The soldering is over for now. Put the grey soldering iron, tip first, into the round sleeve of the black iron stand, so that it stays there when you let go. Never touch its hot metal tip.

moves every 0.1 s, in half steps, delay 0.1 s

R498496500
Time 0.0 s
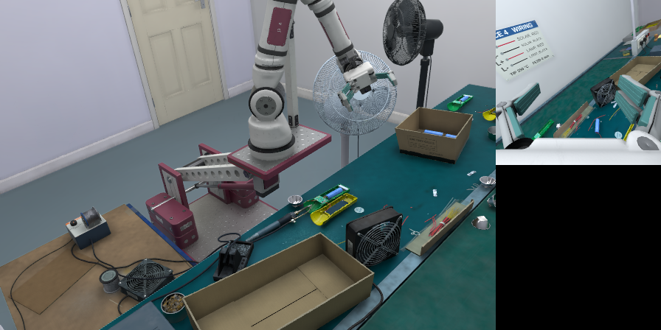C531 R577603501502507400408539500120e529524556

R494498498502502502500
R486502495504504504500
R475510488505510508500
R462518479511516513500
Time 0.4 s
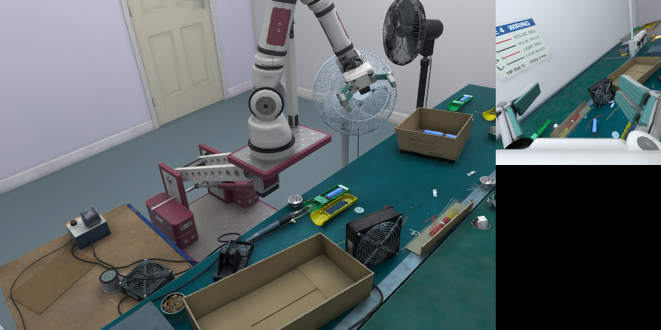C531 R575604500500509400407537503120e529524556

R448526470519524518500
R433532464524530522500
R425538462528534524500
R421542461532534525500
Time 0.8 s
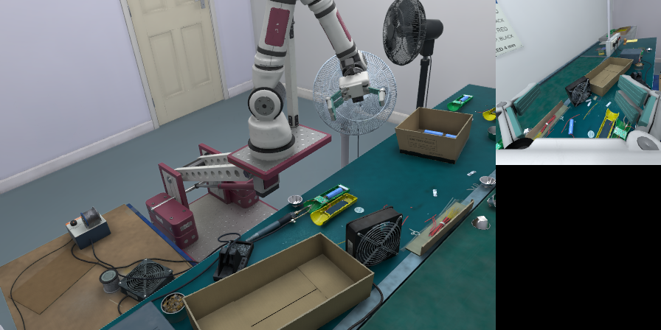C531 R561612492475523406406517529120e528524553

R419546463536534521500
R418546467541534517500
R422546469543534516500
R424546472543532512489
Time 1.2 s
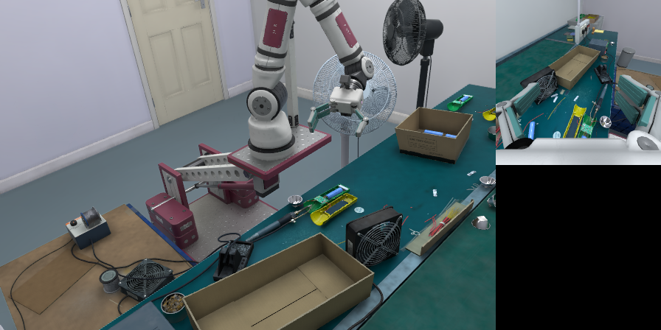C531 R546621484451540422414494551120e528524549

R426548474546532506500
R426550476548532500470
R430550478547532494500
R433550480547530488472
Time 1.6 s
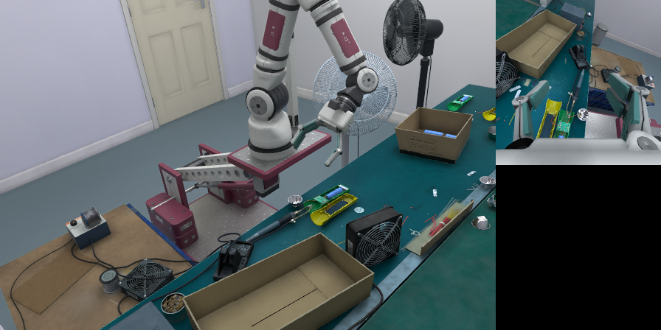C531 R528634477433562459431468565090e530526538

R439554483546528482500
R441556483544528476471
R445556481539530467500
R450556480533530461500
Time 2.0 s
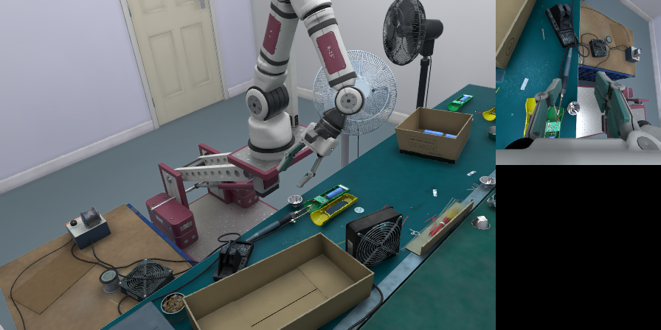C531 R515647473440580497439457567050e528530525

R455556480526528456500
R460556479516526453500
R466548479506524456500
R471540482497520462500
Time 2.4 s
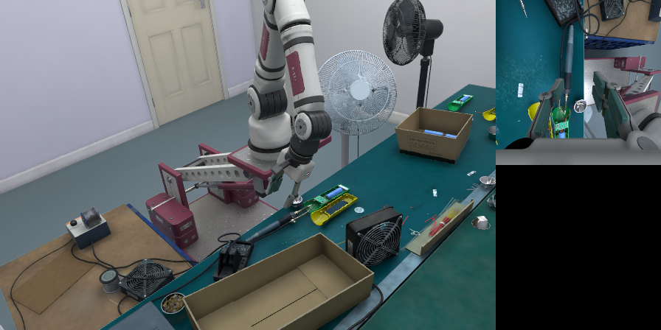C531 R506659468467593518441465572050e521533514

R477534484491518469500
R481526488490516477500
R487518493491510483500
R490510497493506489500
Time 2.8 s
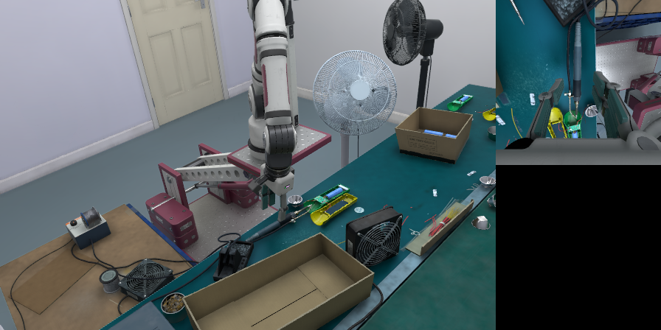C531 R501667465491598516445482581050e510535507

R494504500
hold
R500496502
hold
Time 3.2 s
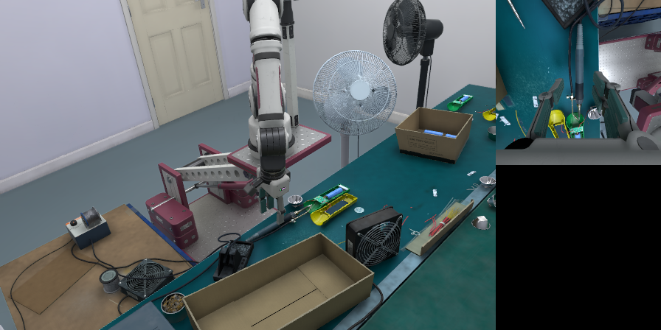C531 R501668464493599514446484582050e508535506

hold
hold
hold
R500494504
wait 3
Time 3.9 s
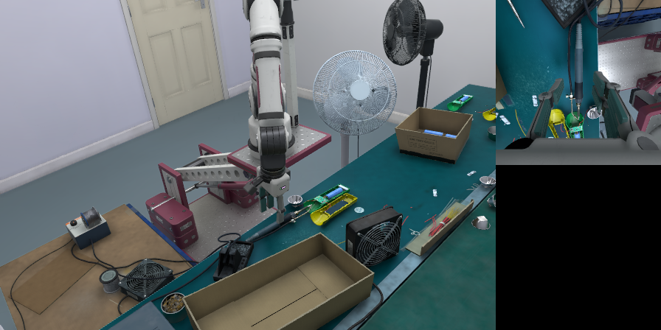C531 R501667465493599514446484582050e508535507

R496502502500500500476
R492510499
R488520499
R486530499
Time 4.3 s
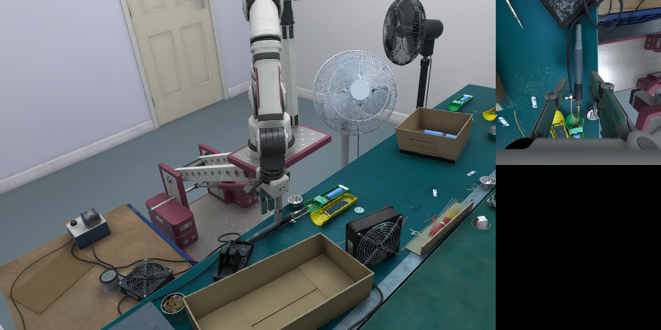C531 R500668465493599514446484582027e508536506

R488536503
R492536505
R496528506
R496522504
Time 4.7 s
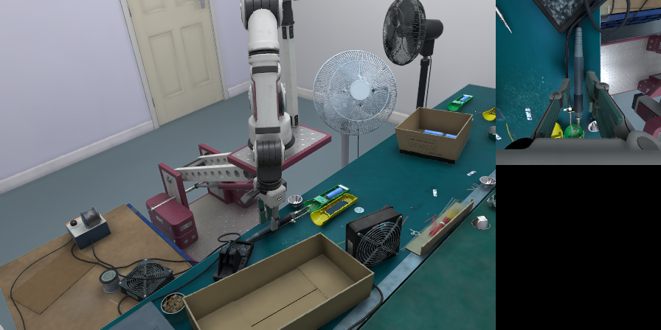C531 R498677465493599514446484582026e507540498

R498514504
R498508504500502500500
R498508504500502500500
R498506504500500500474
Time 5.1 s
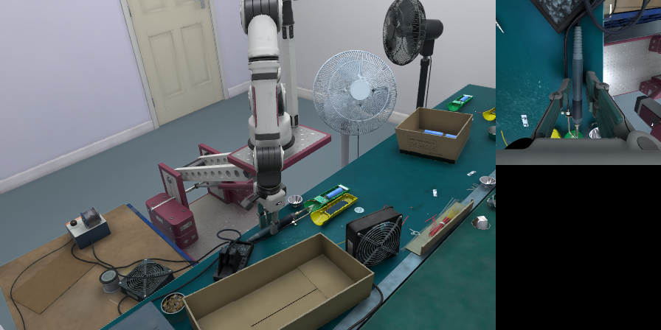C531 R497680465493599514446485583026e507541497

hold
R498506506
hold
hold
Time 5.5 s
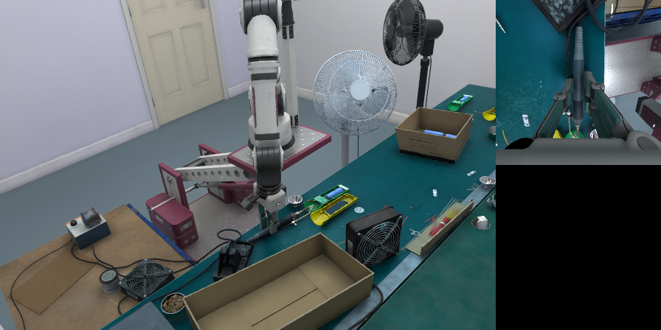C531 R498680465493599513446486583016e506541497

hold
R496502506506502495500
R496500506511502487500
R496496504516504477500
R496494502523506468500
